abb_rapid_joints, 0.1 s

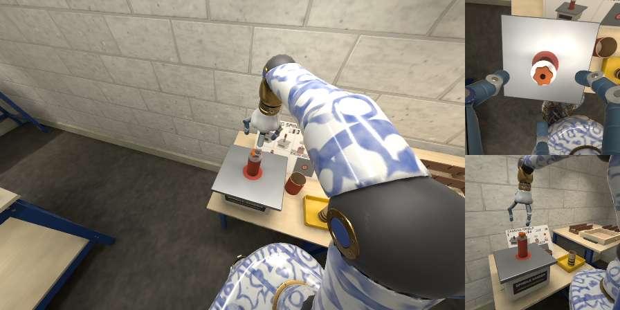R joints -70 16 -26 83 8 74 138, 369 373 406, 8 11 -99, -6 -99 -12, 97, tips 0 -57 146, 49 28 147, -49 28 147. Torso joints 511. Base. Camera -1 199 810, 49 40 -78, 63 -78 0
MoveAbsJ [-70.4,16.4,-26.1,83.4,8.4,73.9,137.8], vmax, fine, tool0;
g_MoveTo 97.3;
Set_thumb [0.0,-57.1,146.3];
Set_index [48.6,28.5,146.8];
Set_middle [-49.0,28.1,146.7];
Set_torso [511.1];
Set_base [0.0,0.0,0.0];

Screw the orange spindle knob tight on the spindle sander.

MoveAbsJ [-71.8,9.6,-25.1,89.8,5.5,70.3,132.6], vmax, fine, tool0;
g_MoveTo 100.0;
Set_thumb [0.0,-58.1,146.3];
Set_index [49.9,29.4,146.7];
Set_middle [-50.5,28.7,146.6];
